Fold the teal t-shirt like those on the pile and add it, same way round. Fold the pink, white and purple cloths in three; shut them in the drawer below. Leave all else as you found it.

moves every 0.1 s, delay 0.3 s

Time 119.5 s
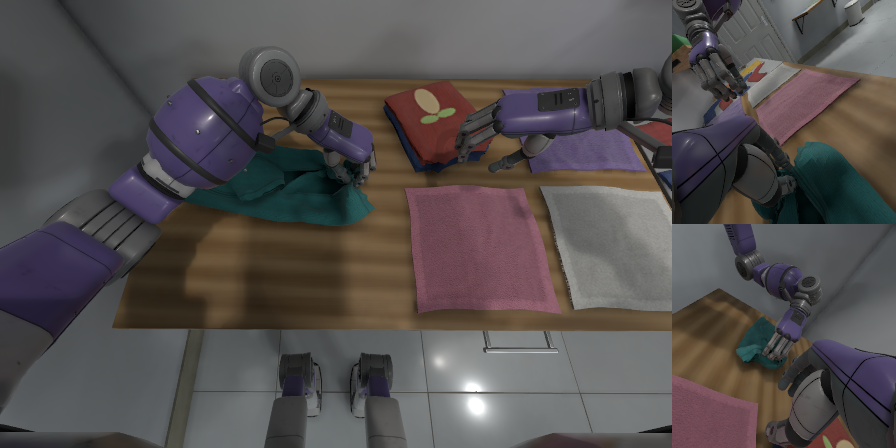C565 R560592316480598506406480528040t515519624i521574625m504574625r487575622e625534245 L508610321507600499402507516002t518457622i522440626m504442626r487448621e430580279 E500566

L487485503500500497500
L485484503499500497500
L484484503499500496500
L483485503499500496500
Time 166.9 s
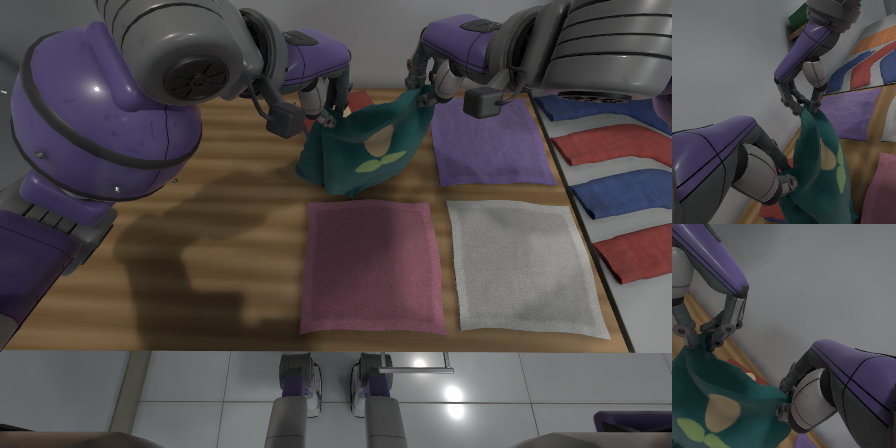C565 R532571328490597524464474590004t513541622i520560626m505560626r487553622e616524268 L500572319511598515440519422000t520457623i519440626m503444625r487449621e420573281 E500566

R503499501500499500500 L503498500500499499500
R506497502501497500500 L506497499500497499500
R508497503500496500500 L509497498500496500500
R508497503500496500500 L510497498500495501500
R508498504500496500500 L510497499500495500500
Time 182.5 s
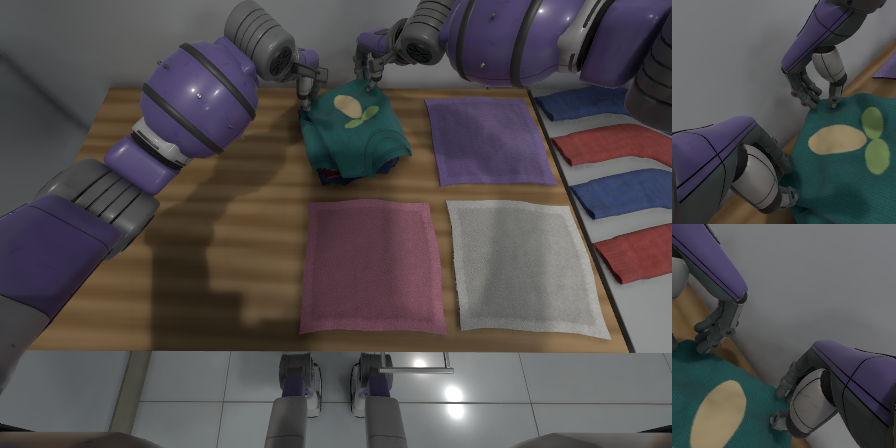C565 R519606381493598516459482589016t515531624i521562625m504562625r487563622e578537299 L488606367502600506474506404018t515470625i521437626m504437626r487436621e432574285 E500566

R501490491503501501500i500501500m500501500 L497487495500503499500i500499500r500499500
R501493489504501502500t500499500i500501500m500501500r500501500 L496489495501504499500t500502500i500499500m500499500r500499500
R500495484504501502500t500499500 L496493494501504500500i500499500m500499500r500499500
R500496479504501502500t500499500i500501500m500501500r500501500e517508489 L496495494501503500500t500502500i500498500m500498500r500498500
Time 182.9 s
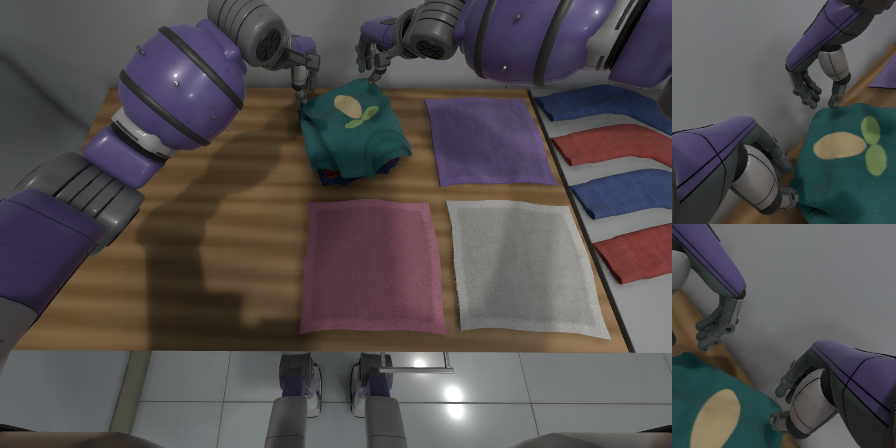C565 R519599379491597521459477588018t515530624i521563625m504563625r487564622e584535296 L487599365503600507470508405021t515471625i521435626m504435626r487435621e428572286 E500566

R499498471504500502500t500499500e520508486 L494497493501503499500
R499498466505500502500t500499500i500501500m500501500r500501500e522511483 L493497492501504499500m500498500
R499498460505501502500i500501500e522513481 L490498491501504500500t501501500i500499500r500499500
R498498458504501502500t500499500i500501500m500501500r500501500 L490498490501504500500t501502500i500498500m500499500r500499500
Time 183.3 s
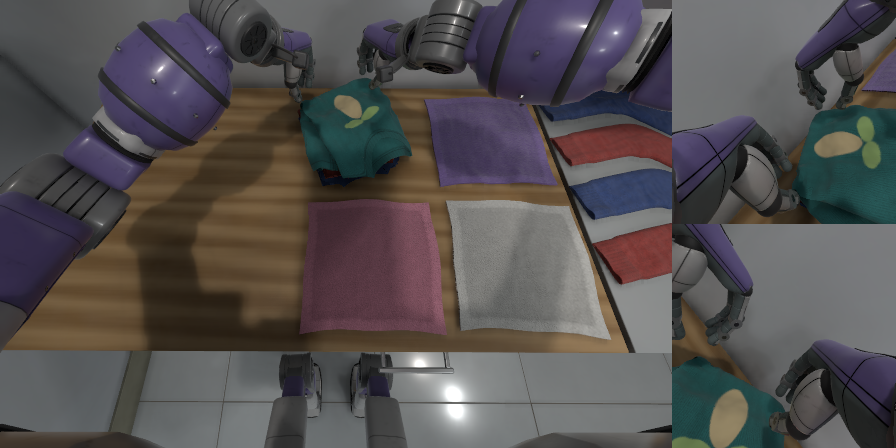C565 R519597371488596527462471588020t515529624i521564625m504565625r487565622e590538292 L485596363504600509465509407024t514473625i521434626m504434626r487433621e425571285 E500566

R499499456504501502500 L488499490501503499500m500499500r500499500
R499500456504501502500t500499500i500501500m500501500r500501500 L487499489501504499500m500499500r500498500
R500500460505501503500t500499500m500501500e514512481 L486499488501504499500i500499500m500499500
R500501462506500503500t500499500i500501500m500501500r500501500e512511482 L485499487501503500500t500501500i500499500m500498500r500498500
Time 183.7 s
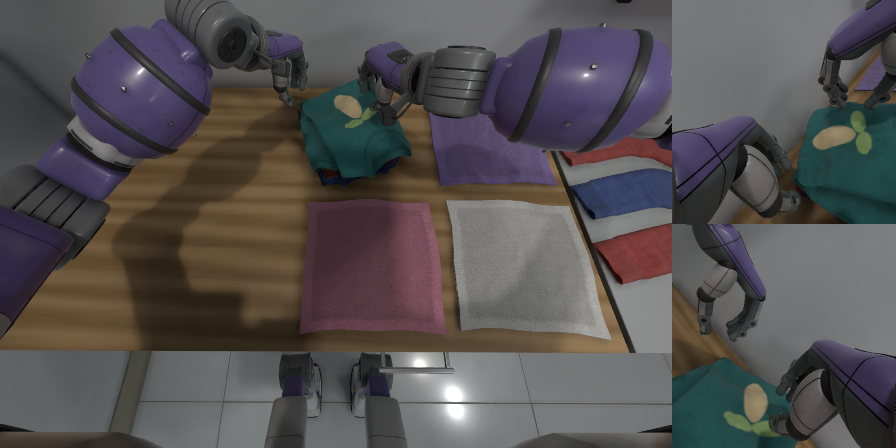C565 R518596355486593534463463586022t515528624i521566625m504566625r487566622e599543285 L481595359505599510460511409028t515475625i521432626m504432626r487432621e419571282 E500566

R501503463507500503500t500499500i500501500 L484499487501503500500
R503506462508500503500t500498500i500501500m500501500r500501500 L484499487501504499500t500502500i500499500
R504507462509501504500t500499500i500501500r500501500 L483499487501504499500i500499500m500499500r500499500
R503508465509501504500t500499500i500501500m500501500r500501500e508517477 L483500486501503500500t500502500i500498500
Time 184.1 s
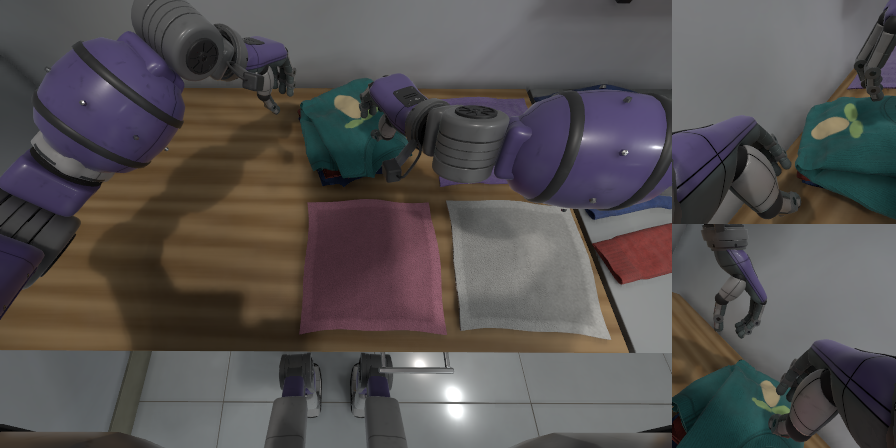C565 R518596338483589542466455582024t515527624i521567626m504567625r487567622e605548276 L475595354506599512456513411030t515476625i521430626m504430626r487429621e412571276 E500566

R503510468509500504500r500501500e506515479 L482499486501503500500m500499500r500499500
R502510474509500503500t500499500i500501500m500501500r500501500 L482499487501503499500t500502500m500498500r500499500
R502511482508501503500 L483500487500503500500i500499500r500499500
R501511489507501503500t500499500i500501500m500501500r500501500 L483500487500503500500i500499500r500498500
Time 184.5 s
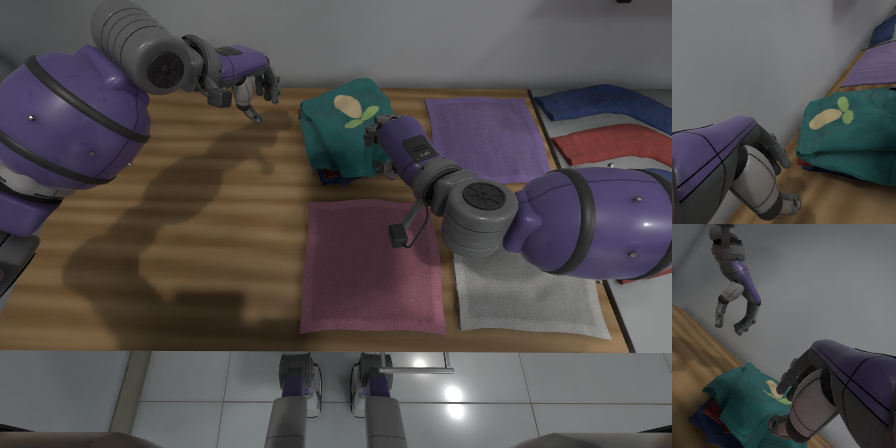C565 R519598323479582553470443576027t515526624i521568626m504568625r487568622e610556266 L468594349507599513451515414034t515477625i521429626m504429626r487428621e404570270 E500566

R500510496504500502500 L485501487500502500500t500501500i500499500m500499500
R499510499 L485500489501502499500t500502500i500498500m500499500r500498500
R498511503 L486500490501502499500m500499500
R497512504 L488500491500502500500
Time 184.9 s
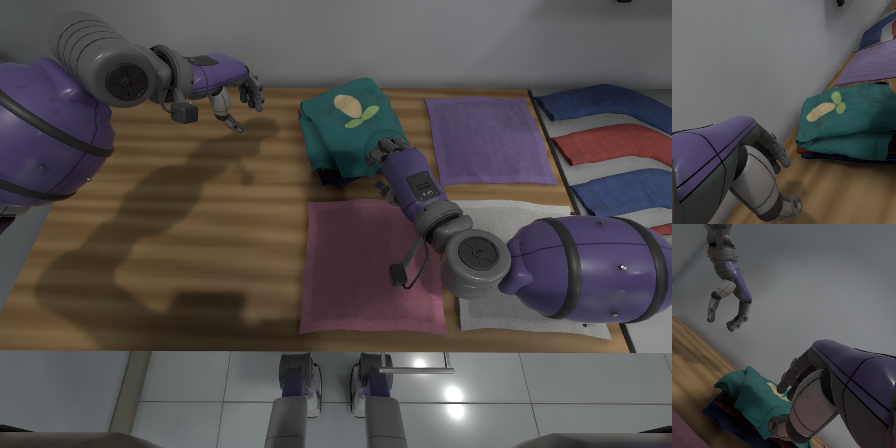C565 R520602316476575562473434570029t514525624i521569626m504569625r487569622e611561259 L461594343509599514448516416037t515479625i521427626m504427626r487427621e396567263 E500566

R497511506 L493500495
R498511508
R498510509
R497509509 L500500500
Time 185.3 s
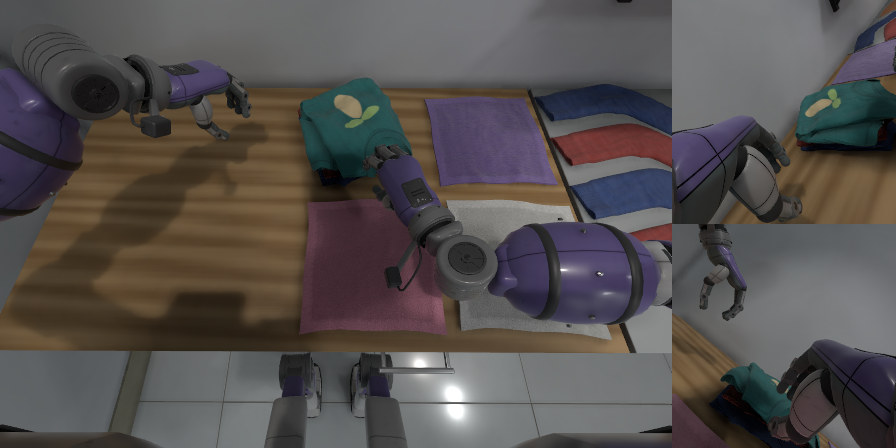C565 R519607318475574562473433569029t514525624i521569626m504569625r487570622e609564259 L456594339509598514446517418040t515481625i521426626m504426626r487425622e391563257 E500566

R498505505
hold
R500500500
hold
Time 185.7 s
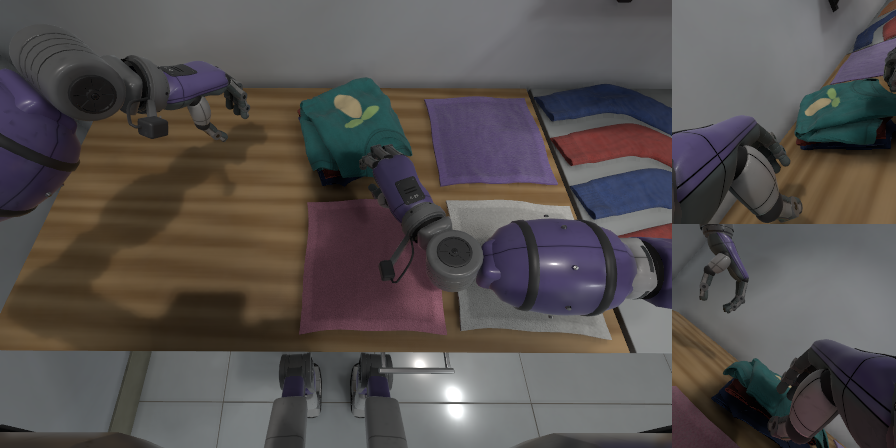C565 R518610321475574562473433569029t514525624i521569626m504569625r487570622e607566260 L456594339509599514446517418040t515481625i521426626m504426626r487425622e390563256 E500566

R500500501
R499502503
R499504505
R498506506
R498507507e495501506
R497508508
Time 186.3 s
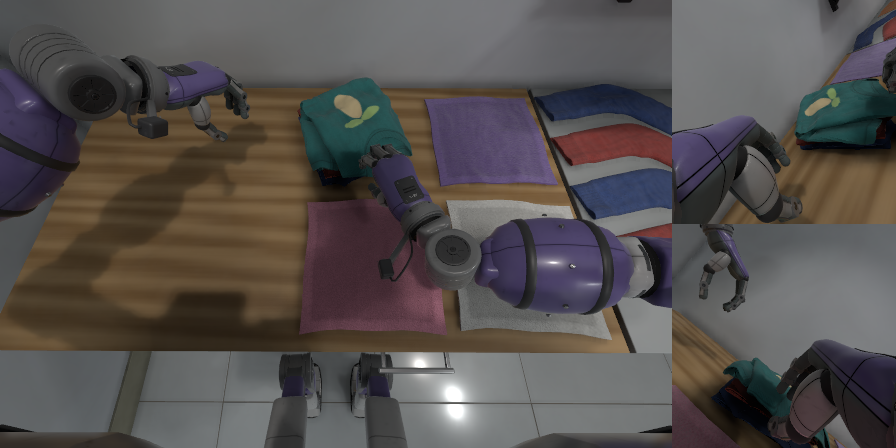C565 R518611322475575562473433569029t514525624i521569626m504569625r487570622e606567261 L456594339509599514446517418040t515481625i521426626m504426626r487425622e390563256 E500566

R497507509
R498507507
R499505506
R499503503
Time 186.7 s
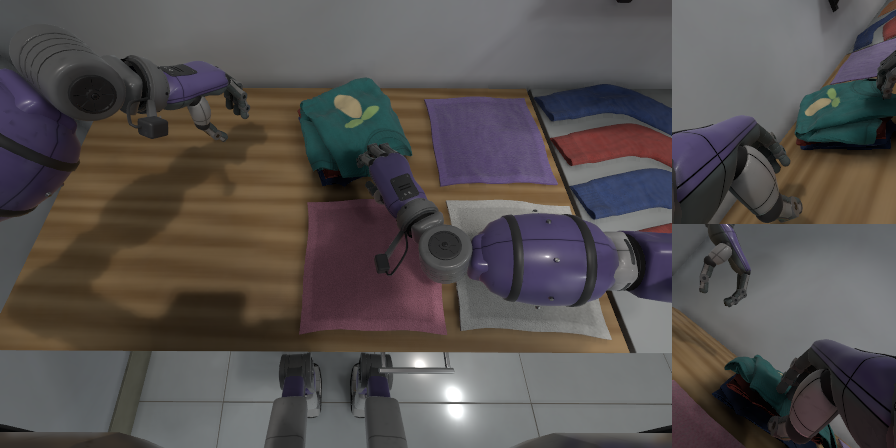C565 R517614325475574562473433569029t514525624i521569626m504569625r487570622e605567263 L456594339509599514446517418040t515481625i521426626m504426626r487425622e390563256 E500566

hold
hold
Ri500499500r500497500
Rt501505499i500497499m500499499r500494500
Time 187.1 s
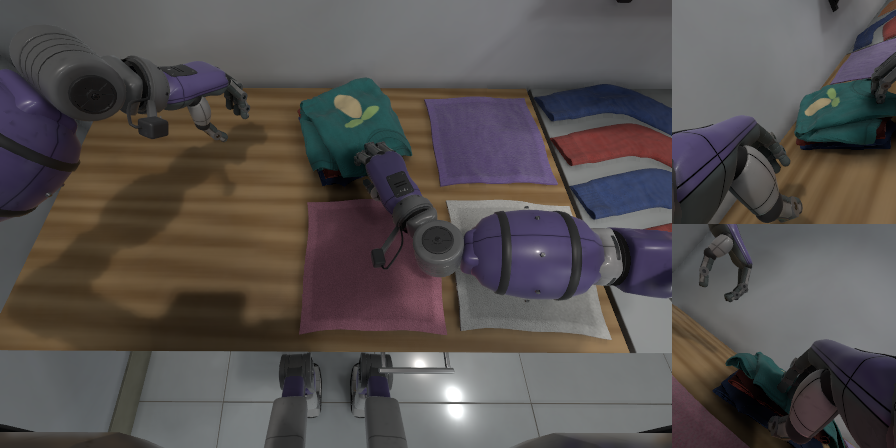C565 R516616327475575562473433569029t514525624i521569626m504569625r487570622e603569264 L456594339509599514446517418040t515481625i521426626m504426626r487425622e390563256 E500566

R500500501t501502500i500497500m500498500r500497500
Rt501504500i500497500m500499500r500496500
R499499501t501513497i500492498m500496499
Rt500499500i500499500m501500500r500500499
Rt500507498i500495499m500497500r500497500
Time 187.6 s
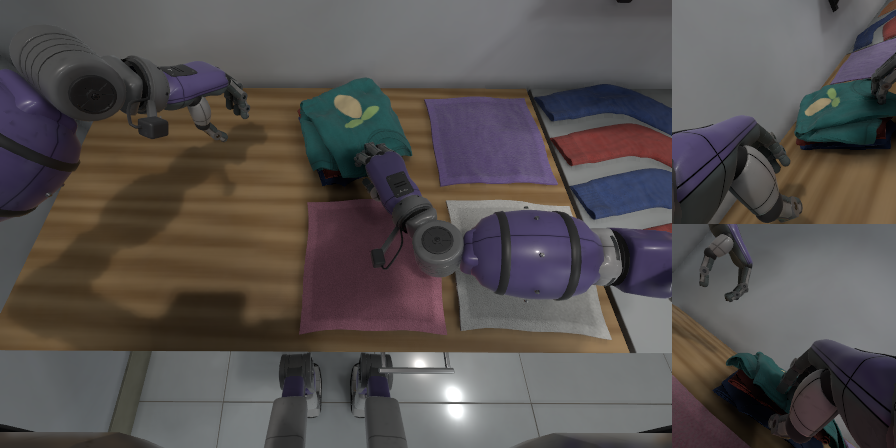C565 R516616327475575562473433570025t515528624i521567625m504568625r487565622e603569264 L456594339509599514446517418040t515481625i521426626m504426626r487425622e390563256 E500566

Rt500507498i500495499m500497499
Rt502517495i499490497m500494498
Rt502519493i499489496m500493498r500498500
R500500501t502517492i499490496m500493498r500498500
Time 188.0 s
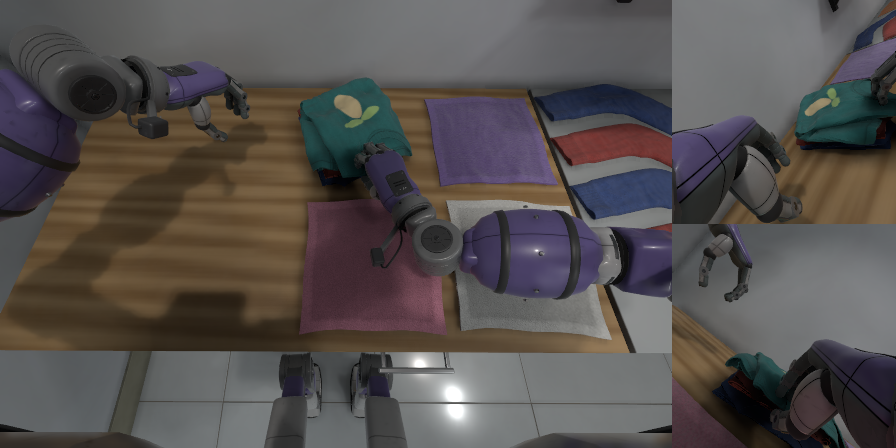C565 R516616327475575562473433569017t515533623i521562625m504566625r487563621e603569264 L456594339509599514446517418040t515481625i521426626m504426626r487425622e390563256 E500566

R500499501i500489496r500497500
Rt502516493i500488496m500496499r500497500
Ri500487495m501496499r500497500
R500500500t503516492i499486495m501495499
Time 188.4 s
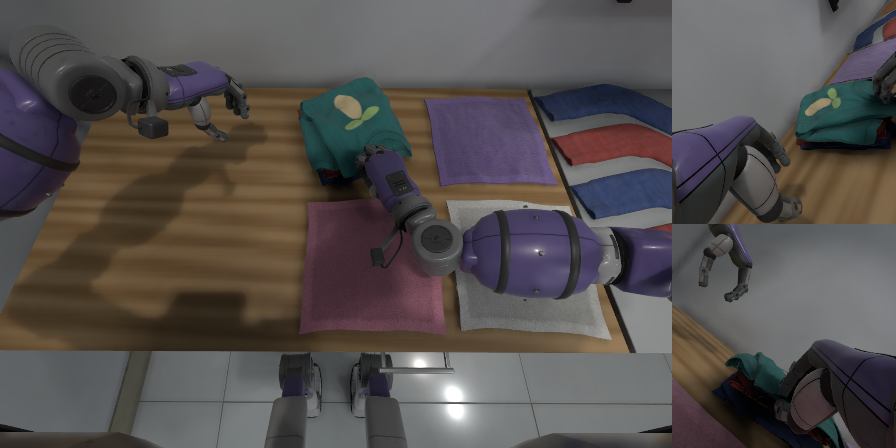C565 R516616328475575562473433569000t516544620i520557623m504559623r487560622e603569264 L456594339509599514446517418040t515481625i521426626m504426626r487425622e390563256 E500566

Rt502517492i499485495m500494499r500498500
R500500501r500498500
Rt502519491i498485494m500494498r500498500
R499499501t502520491i497484494m501494498r500497500
hold
